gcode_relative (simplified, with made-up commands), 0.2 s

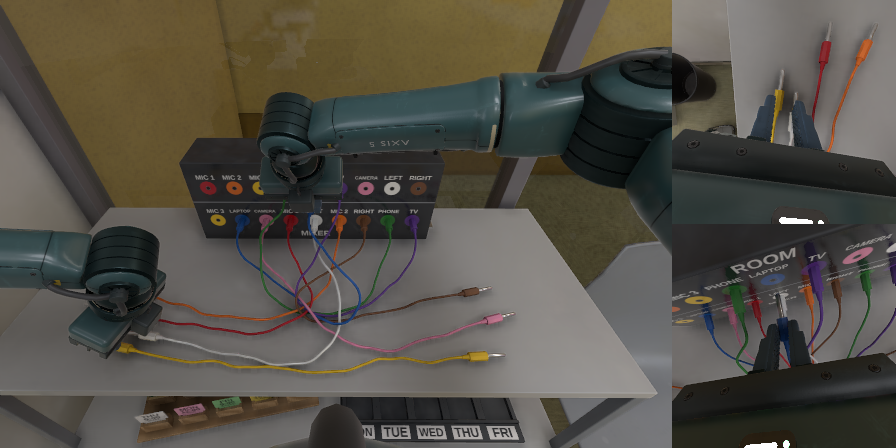R 547 44 945, 49 -3 -87, -3 -100 2, 13. L 369 319 845, 12 46 -88, 97 -25 0, 22. Base. Head 0 41. Camera 114 0 1282, 75 0 -66, 0 -100 0

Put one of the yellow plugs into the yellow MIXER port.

T1 G91 G1 X4.2 Y0.2 Z-3.2 A0.4 B0.0 C1.5 S0.0
T2 G91 G1 X-3.8 Y4.5 Z-5.6 A-0.1 B-0.1 C2.0 S22.2
